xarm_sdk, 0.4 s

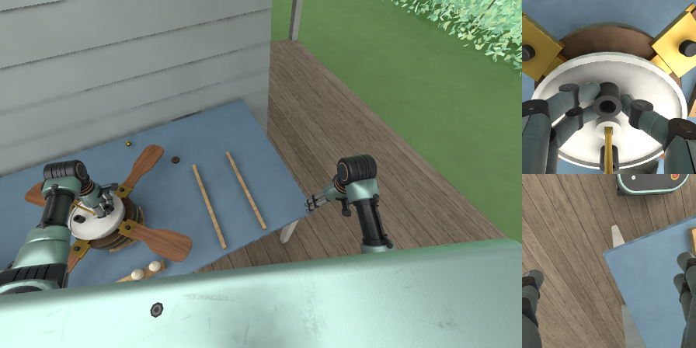R 358 -269 246, 0 0 -100, 0 100 0, 126, tips 0 -75 146, 12 74 147, -12 74 147. L 452 538 187, -5 14 -99, -96 -27 1, 14, tips 0 17 144, 12 -16 145, -12 -14 145. Base. Camera 120 -5 916, 50 -5 -87, -10 -99 0
right.set_servo_cartesian([357.9, -269.4, 245.9, -180.0, -0.1, -180.0])
right.set_gripper_position(850)
right.move_thumb(0.0, -74.9, 145.6)
right.move_index(11.5, 73.7, 146.7)
right.move_middle(-11.5, 73.7, 146.7)
left.set_servo_cartesian([452.1, 537.5, 187.0, 179.2, 8.3, -74.7])
left.set_gripper_position(97)
left.move_thumb(0.0, 16.5, 144.2)
left.move_index(11.5, -16.2, 144.7)
left.move_middle(-11.5, -13.7, 145.2)
base.move(0.0, 0.0, 0.0)

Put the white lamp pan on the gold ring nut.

right.set_servo_cartesian([358.0, -269.5, 246.0, -180.0, -0.1, -180.0])
right.move_index(11.5, 73.6, 146.8)
right.move_middle(-11.5, 73.6, 146.8)
left.set_servo_cartesian([453.2, 538.3, 186.6, 179.2, 8.4, -74.7])
left.set_gripper_position(101)
left.move_thumb(0.0, 18.2, 144.3)
left.move_index(11.5, -17.3, 145.3)
left.move_middle(-11.5, -15.3, 145.3)
base.move(0.1, 0.0, 0.0)
